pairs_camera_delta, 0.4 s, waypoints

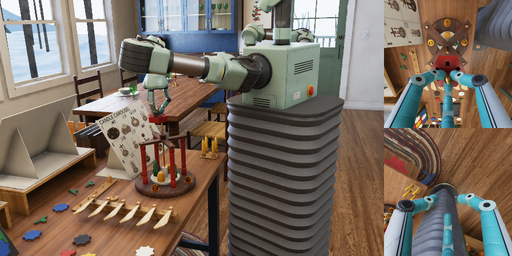R 303 -251 1822, 3 95 30, 96 6 -29, 44, tips 0 -30 146, 26 15 147, -26 15 147. L -135 -66 1347, 3 95 31, 98 -9 17, 10, tips 0 13 146, 12 -7 146, -10 -6 146. Base. Camera 672, -3 -95 -30

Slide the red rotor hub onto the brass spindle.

R: position x=+0 y=+0 z=+0 rotation rx=+0.1 ry=+0.0 rz=+0.0 grip=+1 thumb thumb_x=+0 thumb_y=-1 thumb_z=+0 index index_x=+0 index_y=+0 index_z=-1 middle middle_x=+0 middle_y=+0 middle_z=+0 | L: position x=+10 y=-9 z=+37 rotation rx=-0.2 ry=+0.1 rz=+0.2 grip=-10 thumb thumb_x=+0 thumb_y=-14 thumb_z=-7 index index_x=-16 index_y=+9 index_z=-10 middle middle_x=+17 middle_y=+10 middle_z=-11 | base forward=+0 left=-1 turn_left=+0.0
